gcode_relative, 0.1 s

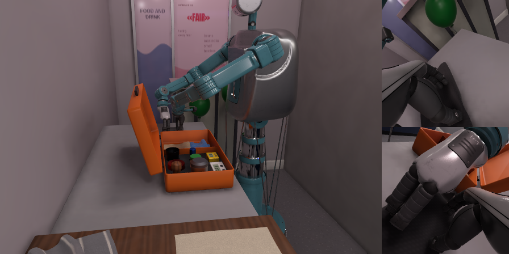R 470 -93 823, 0 0 -100, 0 100 0, 62, tips 15 8 125, 21 85 125, 4 85 125. L 394 -93 824, -1 0 -100, 0 100 0, 61, tips 15 -9 125, 21 -85 125, 4 -85 125. Base. Camera 543 1402 1340, -13 -94 -31, -99 14 0

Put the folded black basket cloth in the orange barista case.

T1 G91 G1 X0.0 Y-0.1 Z-0.9 A0.0 B0.0 C0.0 S62.3
T2 G91 G1 X-0.2 Y-0.2 Z-2.0 A0.0 B0.0 C0.0 S62.2
